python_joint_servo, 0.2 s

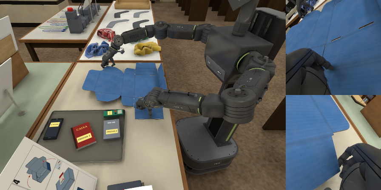R joints 89 37 -107 41 115 -43 -20, 707 -346 22, -1 -1 -100, 96 29 -1, 25, tips 13 13 91, 13 66 92, 5 36 61, -9 34 55, -18 33 49. L joints 96 43 -112 92 115 -37 -35, 545 113 13, 1 -2 -100, -35 94 -2, 53, tips 13 7 104, 12 -80 106, 5 -36 61, -8 -34 54, -18 -33 49. Torso joints 566. Base. Camera 689 704 642, -16 -74 -65, -98 21 1
right.servo_j([1.556, 0.638, -1.868, 0.712, 2.003, -0.752, -0.354])
right.gripper.move(0.025)
right.move_thumb(0.013, 0.013, 0.091)
right.move_index(0.013, 0.066, 0.092)
right.move_middle(0.005, 0.036, 0.061)
right.move_ring(-0.009, 0.034, 0.055)
right.move_little(-0.018, 0.033, 0.049)
left.servo_j([1.670, 0.744, -1.963, 1.605, 2.014, -0.647, -0.609])
left.gripper.move(0.053)
left.move_thumb(0.013, 0.007, 0.104)
left.move_index(0.012, -0.080, 0.106)
left.move_middle(0.005, -0.036, 0.061)
left.move_ring(-0.008, -0.034, 0.054)
left.move_little(-0.018, -0.033, 0.049)
torso.move(0.566)
base.move(0.000, 0.000, 0.000)

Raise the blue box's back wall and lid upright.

right.servo_j([1.601, 0.673, -1.916, 0.813, 1.972, -0.755, -0.271])
right.gripper.move(0.029)
right.move_thumb(0.013, 0.010, 0.090)
right.move_index(0.013, 0.068, 0.091)
right.move_middle(0.005, 0.036, 0.062)
right.move_little(-0.018, 0.033, 0.050)
left.servo_j([1.631, 0.746, -1.959, 1.591, 2.023, -0.627, -0.643])
left.gripper.move(0.038)
left.move_thumb(0.013, 0.000, 0.106)
left.move_index(0.013, -0.078, 0.106)
left.move_little(-0.018, -0.033, 0.048)
torso.move(0.564)
